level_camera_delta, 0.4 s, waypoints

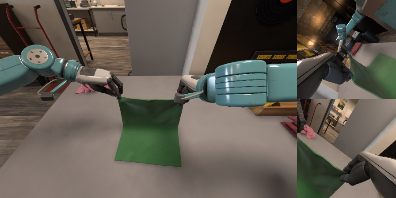R 110 282 297, -13 97 19, 2 -19 98, 0, tips 15 38 125, 21 49 125, 5 46 125. L -107 269 310, 45 87 17, -89 44 10, 0, tips 13 -45 123, 22 -48 125, 4 -44 124. Base. Head 0 43. Camera 1284, 0 68 73, 100 0 0

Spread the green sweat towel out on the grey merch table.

R500540530512500500500t504534483i498477488m500491494 L500540530506496501501t506472485i496521488m500508494 B500500500 E499500
